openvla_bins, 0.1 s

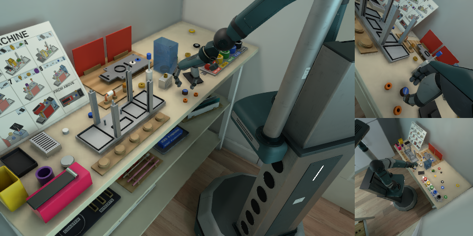R 33 -132 1033, -7 74 67, -94 -27 20, 36, tips 15 22 125, 23 72 125, 7 73 125. Base. Camera 1471, 7 -74 -66

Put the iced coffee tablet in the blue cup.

128 129 129 128 128 128 95 128 128 128 128 128 128 128 128 128 128 128 128
